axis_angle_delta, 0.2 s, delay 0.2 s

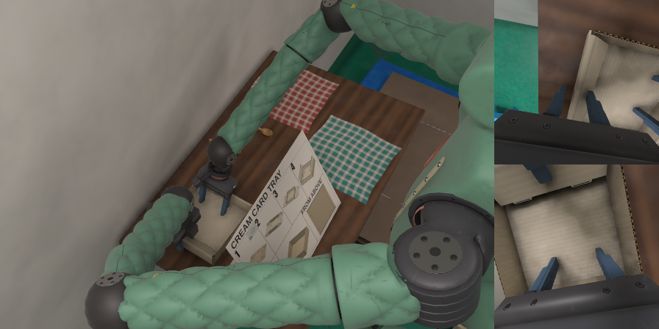R 702 -44 17, 3 31 -95, 100 -9 0, 70. L 699 111 42, 0 -1 -100, -8 -100 1, 38. Base. Camera 136 738 1534, 29 -51 -81, -87 -49 -1

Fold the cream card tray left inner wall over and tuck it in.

right position: 0.0 -0.1 -0.7; rotation: -0.33 -0.48 -0.81 0.4
left position: 0.0 0.1 -1.0; rotation: 0.99 0.12 0.12 0.4; gripper: 3.7
